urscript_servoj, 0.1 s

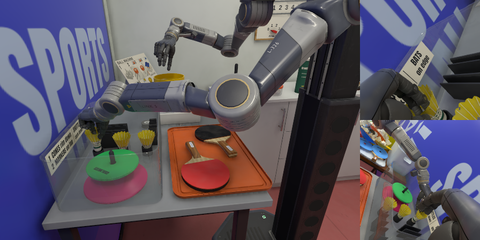R joints 85 62 -72 95 114 -79 -68, 433 -284 283, 21 31 -93, 30 88 37, 85, tips 15 -4 124, 23 97 125, 7 96 125, -10 40 66, -21 39 60. L joints 12 54 -60 46 73 -33 -37, 681 -9 112, 23 -21 -95, -65 70 -31, 1, tips 15 -37 125, 24 -53 126, 6 -52 126, -10 -40 63, -22 -39 57. Torso joints 688. Base. Camera 450 653 435, -7 -91 -40, -100 9 -3
servoj([1.4869, 1.0903, -1.2589, 1.6554, 1.9973, -1.3846, -1.1808]) # right
rq_move(28) # right
set_thumb([0.015, -0.004, 0.124]) # right
set_index([0.023, 0.097, 0.125]) # right
set_middle([0.007, 0.096, 0.125]) # right
set_ring([-0.010, 0.040, 0.066]) # right
set_little([-0.021, 0.039, 0.060]) # right
servoj([0.2044, 0.9421, -1.0430, 0.8083, 1.2803, -0.5782, -0.6480]) # left
rq_move(252) # left
set_thumb([0.015, -0.037, 0.125]) # left
set_index([0.024, -0.053, 0.126]) # left
set_middle([0.006, -0.052, 0.126]) # left
set_ring([-0.010, -0.040, 0.063]) # left
set_little([-0.022, -0.039, 0.057]) # left
set_torso([0.688])
set_base([0.000, 0.000, 0.0000])

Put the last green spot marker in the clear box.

set_index([0.024, 0.097, 0.125]) # right
set_ring([-0.010, 0.040, 0.065]) # right
set_little([-0.021, 0.039, 0.059]) # right
servoj([0.1870, 0.9250, -1.0251, 0.7677, 1.3114, -0.5575, -0.7090]) # left
rq_move(254) # left
set_thumb([0.015, -0.041, 0.124]) # left
set_index([0.024, -0.051, 0.125]) # left
set_middle([0.006, -0.049, 0.124]) # left
set_ring([-0.010, -0.040, 0.064]) # left
set_little([-0.021, -0.039, 0.057]) # left
